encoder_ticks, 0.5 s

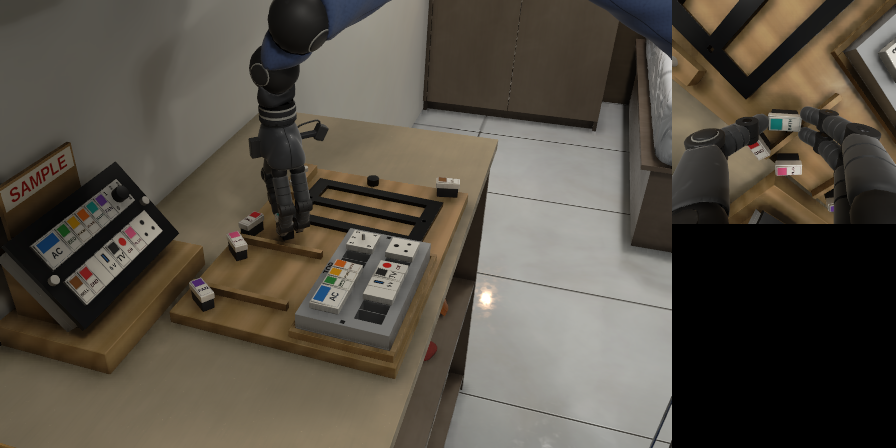R joints 124 17 -129 87 -65 33 32, 866 -104 71, -1 0 -100, -55 83 0, 40, tips 0 -31 176, 15 30 178, -15 31 178. Torso joints 465. Base. Camera 587 876 697, 16 -83 -54, -98 -18 -1
3454,2246,582,3035,1314,2426,2415,40,0,-31,176,15,30,178,-15,31,178,465,0,0,2048

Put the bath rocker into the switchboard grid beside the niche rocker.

3531,2228,610,3150,1342,2455,2230,25,0,-24,174,15,25,176,-15,26,176,466,0,0,2048
